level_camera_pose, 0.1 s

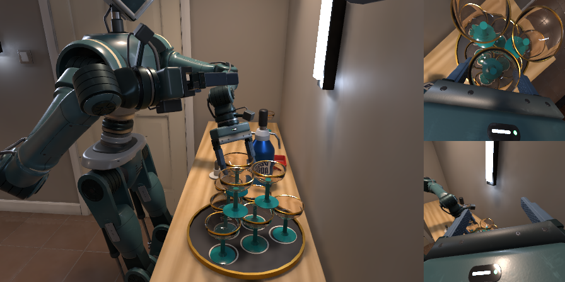R -1 108 561, 81 7 58, 57 -28 -77, 110. L 74 387 767, 23 90 -37, -86 1 -50, 89. Base. Camera 588, 0 37 93, 100 1 0
R500527390581507558557472423110 L518597442523590463414501450089 B500500500

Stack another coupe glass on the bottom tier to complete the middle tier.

L519597442523590463414501450103
